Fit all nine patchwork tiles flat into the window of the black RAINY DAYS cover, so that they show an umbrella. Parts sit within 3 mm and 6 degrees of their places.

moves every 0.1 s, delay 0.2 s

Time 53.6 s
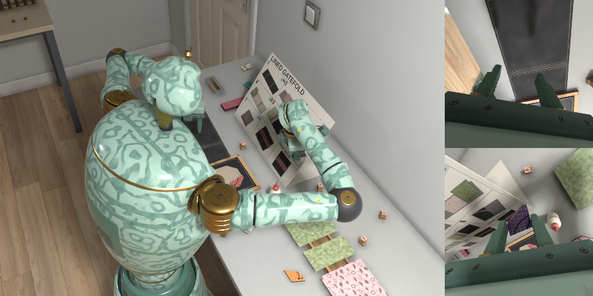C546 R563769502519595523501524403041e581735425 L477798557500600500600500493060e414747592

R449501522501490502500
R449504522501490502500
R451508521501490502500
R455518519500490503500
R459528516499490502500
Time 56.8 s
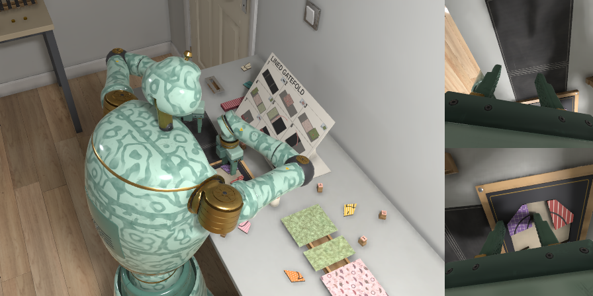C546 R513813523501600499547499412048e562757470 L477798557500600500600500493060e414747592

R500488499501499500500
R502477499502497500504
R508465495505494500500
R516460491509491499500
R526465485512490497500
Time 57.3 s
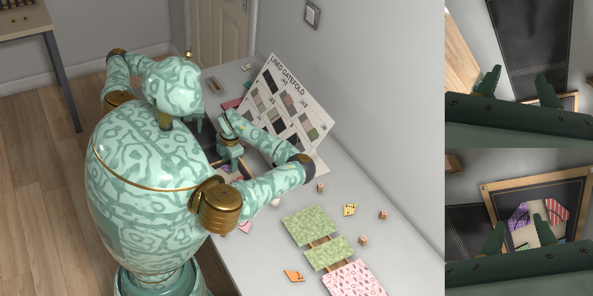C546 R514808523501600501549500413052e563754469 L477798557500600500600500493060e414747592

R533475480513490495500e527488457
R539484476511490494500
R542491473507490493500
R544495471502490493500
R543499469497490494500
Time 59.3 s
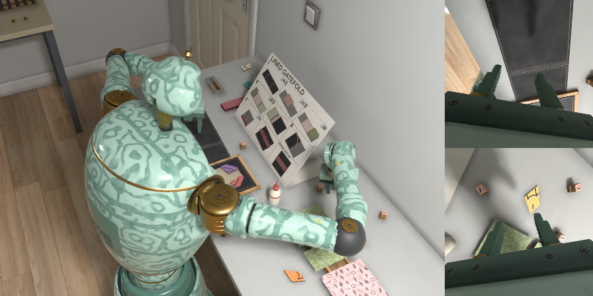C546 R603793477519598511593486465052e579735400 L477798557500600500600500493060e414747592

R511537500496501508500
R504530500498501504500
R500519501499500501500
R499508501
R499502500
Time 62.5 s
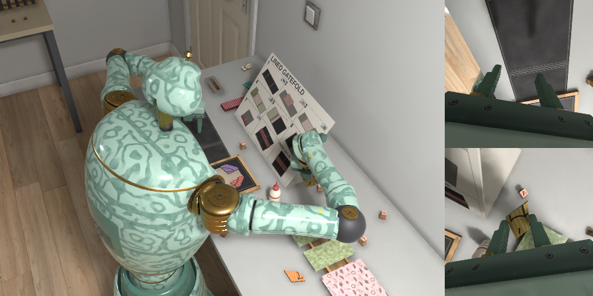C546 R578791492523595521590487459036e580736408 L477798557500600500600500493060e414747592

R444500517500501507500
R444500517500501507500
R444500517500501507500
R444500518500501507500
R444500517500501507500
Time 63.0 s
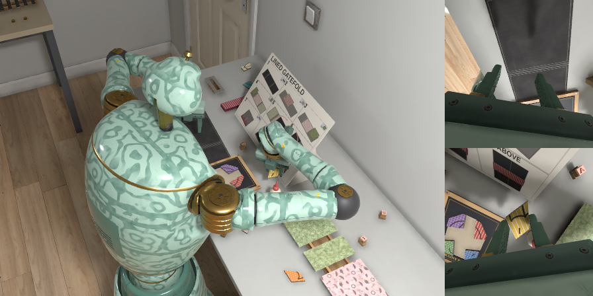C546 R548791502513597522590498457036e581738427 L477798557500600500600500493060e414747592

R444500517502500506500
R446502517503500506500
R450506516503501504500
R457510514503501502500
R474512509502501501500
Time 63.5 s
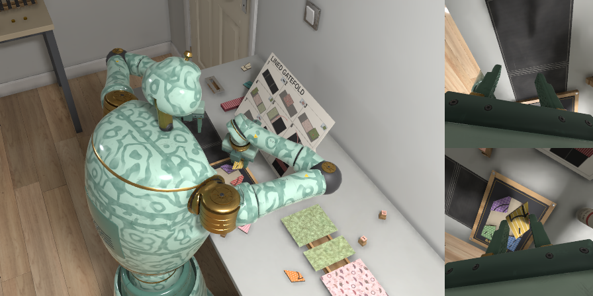C546 R519792511503597524589509456036e576743451 L477798557500600500600500493060e414747592

R489512504
R498508500
hold
hold
R500499500
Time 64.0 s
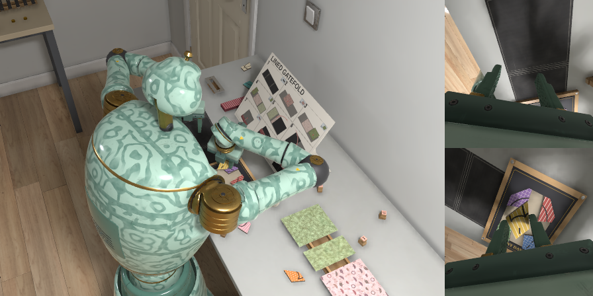C546 R510798515502597526588511455036e570748462 L477798557500600500600500493060e414747592

hold
B500504495
B499511485
B498519473
B498527462
B498533453
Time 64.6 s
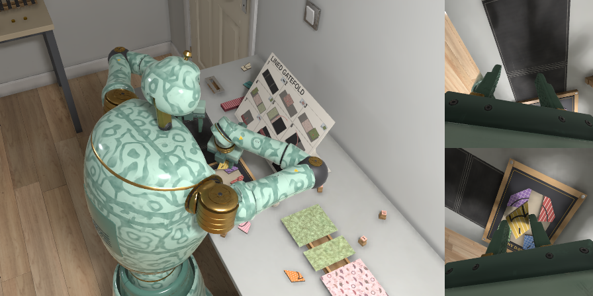C546 R509798515502597526587511452036e568748461 L478798558500600500600500490060e415747594

B498539444
B498545436
B497549431
B497552426
B498553424
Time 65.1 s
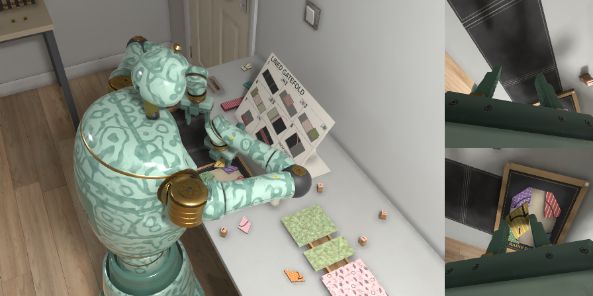C546 R507798517508597525576511436036e556748453 L485798565500600500596500471060e429747612

R500500500 B498554423
B498553424
B498551427
B497548432
B497544438
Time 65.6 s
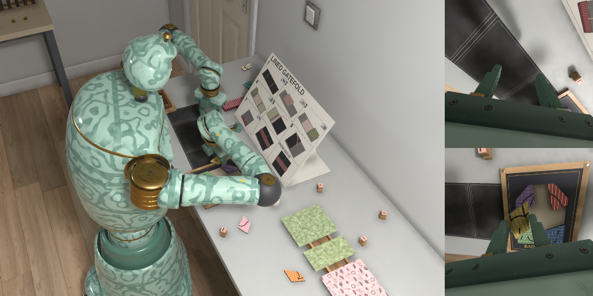C546 R505798520514597522555511417036e534748445 L498798573500600500584500445060e457747633

B498539446
B498532454
B498525464
B499518475
B499510487
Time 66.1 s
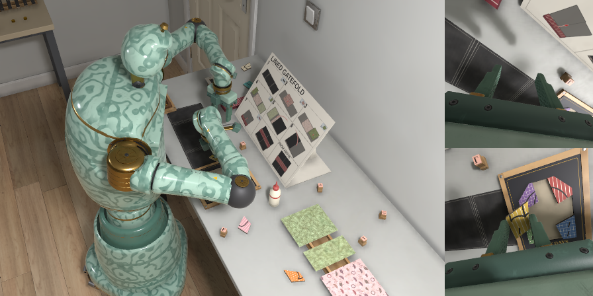C546 R505798523518597518537510408036e516748443 L508798576500600500571500429060e481747644

hold
hold
hold
hold
R499505498498500502500
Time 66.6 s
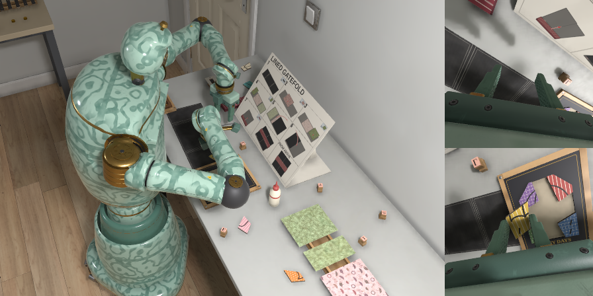C546 R504798523519597518534511406036e512748444 L509798576500600500568500427060e487747645

R499511496496501505500
R499517494493502508500
R499520493492502509500
R498520493492501509500
R498517493492501509500
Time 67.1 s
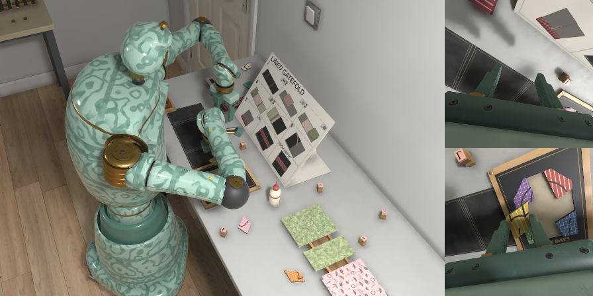C546 R504803522511599510531507405036e512750445 L509798576500600500568500427060e487747645

R498512495494501507500
R499507497496501504500
hold
hold
R500500500
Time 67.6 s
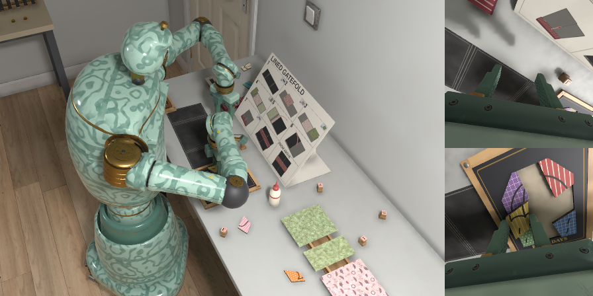C546 R504811519498600500529500404036e512753447 L509798576500600500568500427060e487747645

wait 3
R499501498501500499500
R500502497501500498500
R500502497
hold
hold
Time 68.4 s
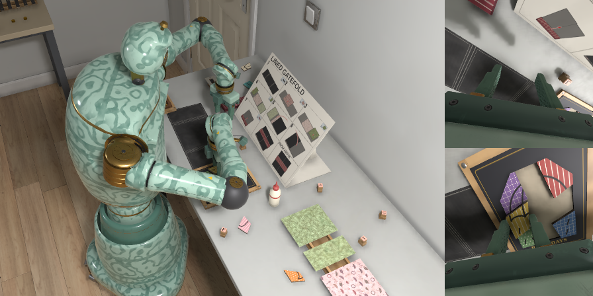C546 R504811518500600500529500404036e512753446 L509798576500600500568500427060e487747645

hold
hold
hold
R499500500
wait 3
R500500499
R501500499
R501502500
R500503500
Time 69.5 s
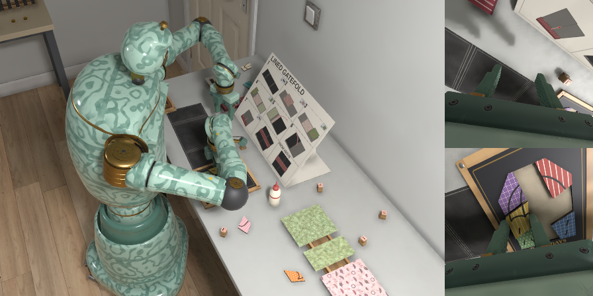C546 R504812518500600500529500404036e512753446 L509798576500600500568500427060e487747645

R499504500
R499503500
R499501501
R499500501
R499500501
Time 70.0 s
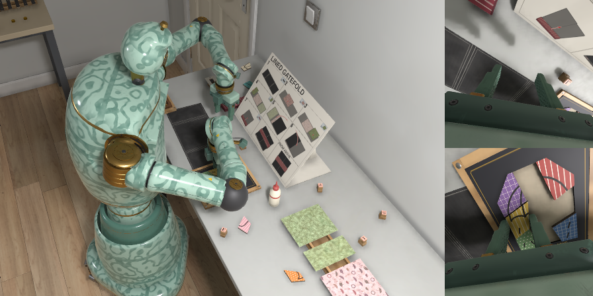C546 R504813518500600500529500404036e511754446 L509798576500600500568500427060e487747645

hold
hold
R499500500501500500510
R499500500501500500507
hold
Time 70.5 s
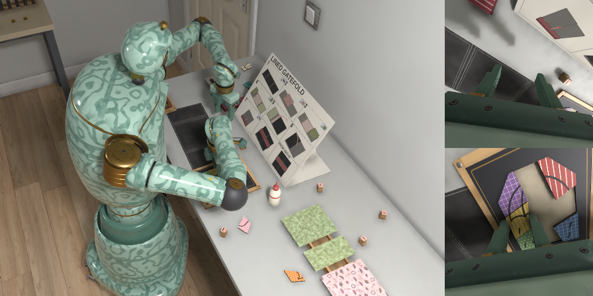C546 R504814518500600500529500404037e511754446 L509798576500600500568500427060e487747645

hold
R500498500499500500506
R501488499
R503478495501501499500
R510474483503502496500
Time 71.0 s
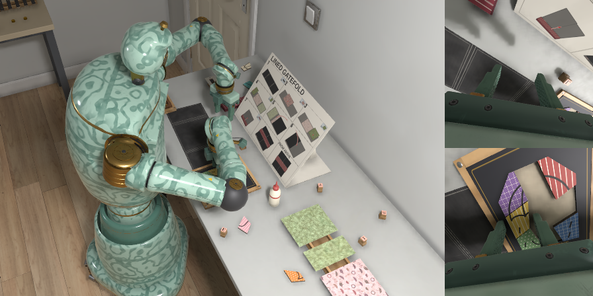C546 R504813518500600500529500404049e511754446 L509798576500600500568500427060e487747645

R520475470504503493500
R526482461505504491500
R528490457505504489500
R528495455503504489500
R528498455501504491500
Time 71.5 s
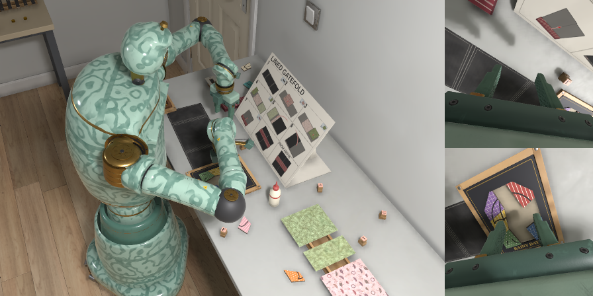C546 R513801505512599507525504403049e509747431 L509798576500600500568500427060e487747645

R528499455499504493500
R528500454498505495500
R528500454498505495500
R527500454497504496500
R527499454497504497500
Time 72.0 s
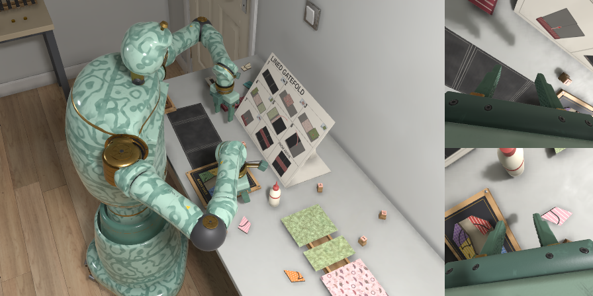C546 R527800480526596506517502402049e495744409 L509798576500600500568500427060e487747645

R527499454497505497500
R527499453497505498500
R526500454497504498500
R527500454497504499500
R526500454497505501500
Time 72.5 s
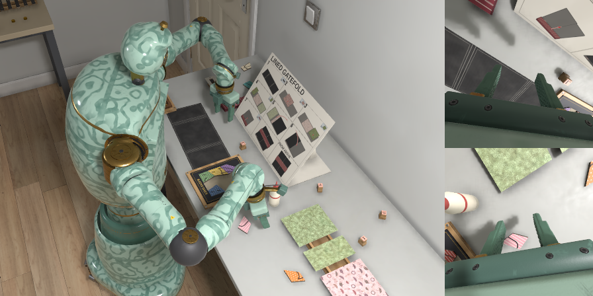C546 R542800455530595499510496401049e484742398 L509798576500600500568500427060e487747645

R525500454499505506500
R523502456501504512500
R521506458502503515500
R519509461502504516500
R517516466503504513500
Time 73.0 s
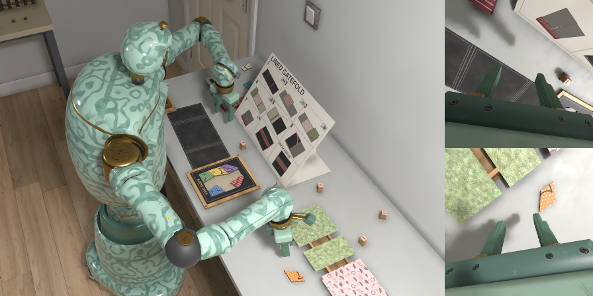C546 R555801430518598496503496400049e481741396 L509798576500600500568500427060e487747645

R513521473502503509500
R507521484501502505500
R502516495
R500508500
hold
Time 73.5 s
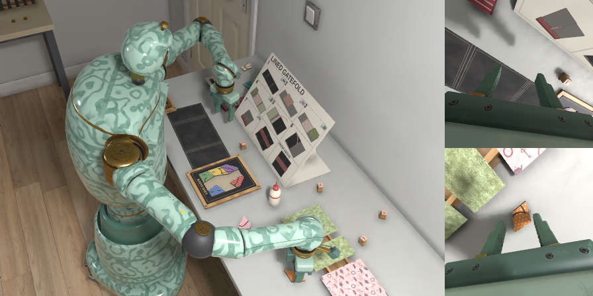C546 R561811416500600501498501400049e491743404 L509798576500600500568500427060e487747645

hold
hold
R499502498
R498505497
R498506498
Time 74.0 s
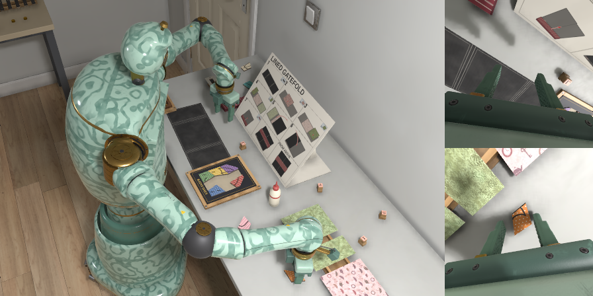C546 R561812416500600500498500400049e491744404 L509798576500600500568500427060e487747645

R499506499
R500505500
R500503500
R500501500
hold
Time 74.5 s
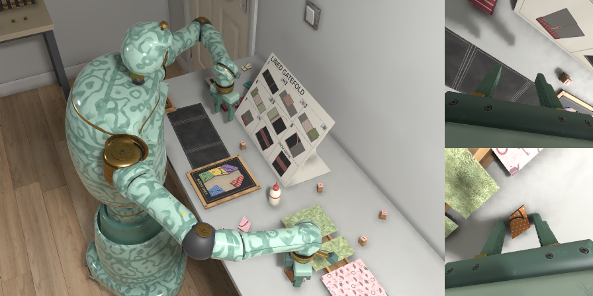C546 R561815416500600500498500400049e491746404 L509798576500600500568500427060e487747645

hold
R499500500500500500481
hold
hold
hold
hold
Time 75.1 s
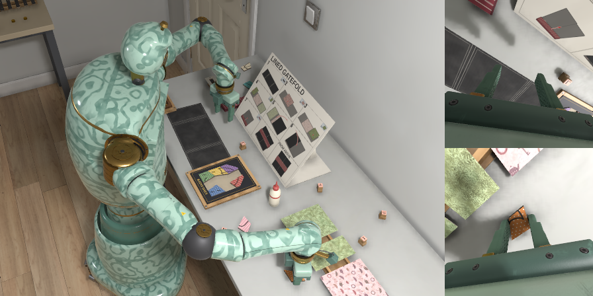C546 R561815415500600500498500400033e491746404 L509798576500600500568500427060e487747645

R500499500500500500496
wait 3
R499487501500499500500
R497475504499498498500
R491470516498497493500
R484471529497496489500
R481478537496496485500
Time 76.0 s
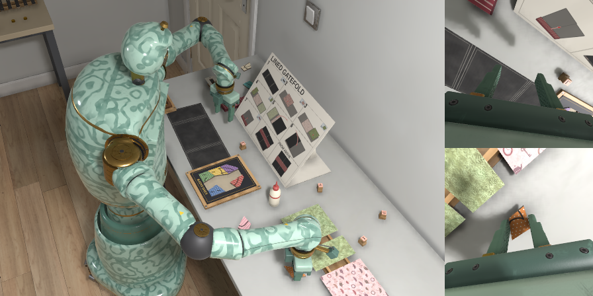C546 R560809417503600499500499400033e490744403 L509798576500600500568500427060e487747645

R479487541497495484500
R477493544499495486500
R474496547500495490500
R472499549501495495500
R471500549502494500500
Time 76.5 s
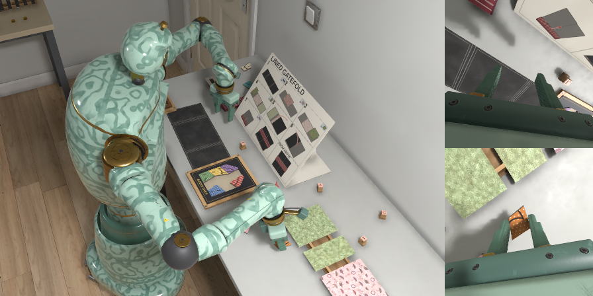C546 R550800438529596494507492401033e479741394 L509798576500600500568500427060e487747645

R471500549503494502500e515499511
R471500548503494503500
R471499548503494504500
R470500549503494505500
R469501548501495509500
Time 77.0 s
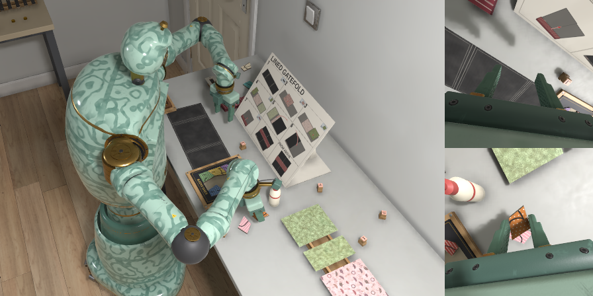C546 R535800464530596501517496402033e485741398 L509798576500600500568500427060e487747645

R468502548500495513500
R468503547498495515500
R469507545497494515500
R473514539497495512500
R478519531498496508500
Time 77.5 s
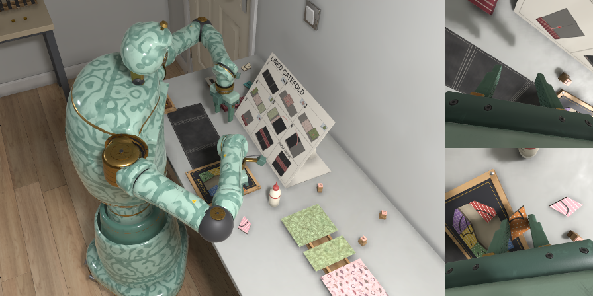C546 R519802490510599503527500404033e500744415 L509798576500600500568500427060e487747645

R486519518499497504500
R495515507
R499508501
R500503500500500500500
hold
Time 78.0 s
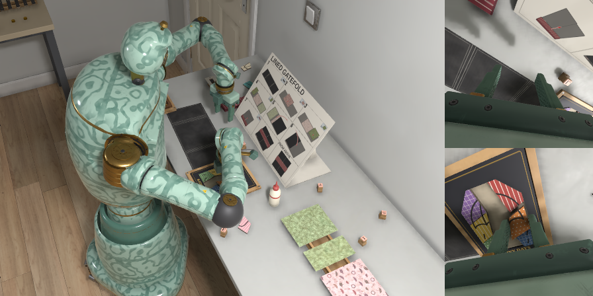C546 R512811501499600500532500405033e507750429 L509798576500600500568500427060e487747645

hold
R500501499
R501502499500500499500
R501504500
R500504500
